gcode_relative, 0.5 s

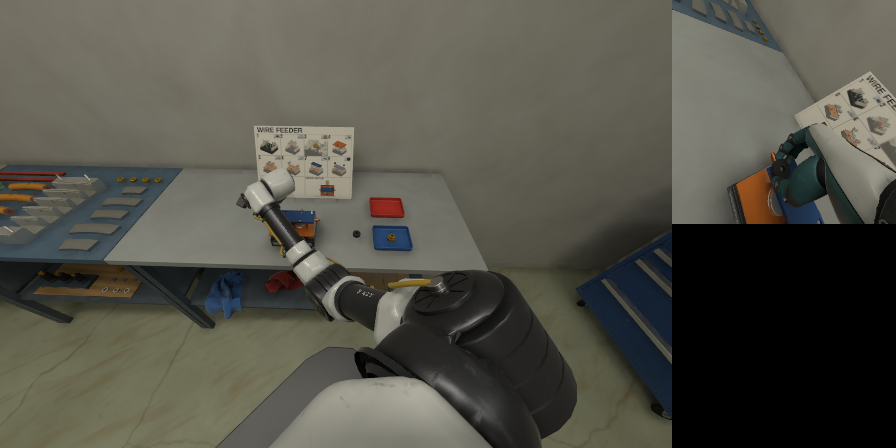R 617 -271 112, 0 0 -100, 99 -12 0, 20, tips 15 30 124, 24 64 125, 6 65 125, -10 43 56, -22 42 51. Base. Head -43 47. Camera 52 -57 675, 50 -46 -73, -68 -74 0

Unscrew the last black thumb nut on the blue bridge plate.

G91 G1 X0.0 Y-0.5 Z-0.2 A0.0 B0.0 C0.0 S32.0
M100 (thumb) -1.3 -39.3 13.4
M100 (index) 3.2 24.0 6.4
M100 (middle) 0.3 21.9 6.4
M100 (ring) 0.1 -1.2 1.2
